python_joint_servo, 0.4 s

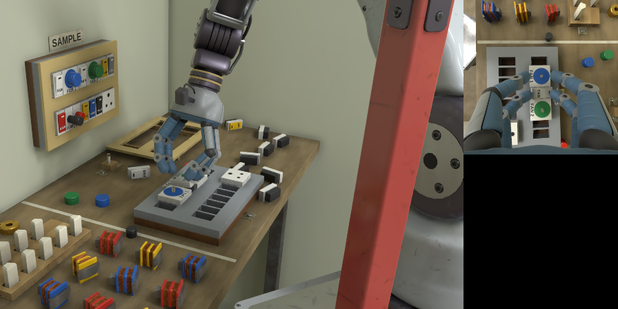R joints -4 36 112 31 49 -60, 751 132 858, -23 37 -90, 76 64 7, 30, tips 18 -23 147, 18 23 147, -18 23 147, -18 -23 146. Torso joints 381. Base. Camera -35 469 1265, 80 -45 -40, -47 -88 5
arm.servo_j([-0.076, 0.628, 1.947, 0.533, 0.859, -1.052])
arm.gripper.move(0.030)
arm.move_thumb(0.018, -0.023, 0.147)
arm.move_index(0.018, 0.023, 0.147)
arm.move_middle(-0.018, 0.023, 0.147)
arm.move_ring(-0.018, -0.023, 0.146)
torso.move(0.381)
base.move(0.000, 0.000, 0.000)

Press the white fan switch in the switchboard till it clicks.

arm.servo_j([-0.094, 0.607, 1.964, 0.512, 0.819, -1.025])
arm.gripper.move(0.022)
arm.move_thumb(0.018, -0.018, 0.147)
arm.move_index(0.018, 0.018, 0.147)
arm.move_middle(-0.018, 0.017, 0.147)
arm.move_ring(-0.018, -0.018, 0.147)
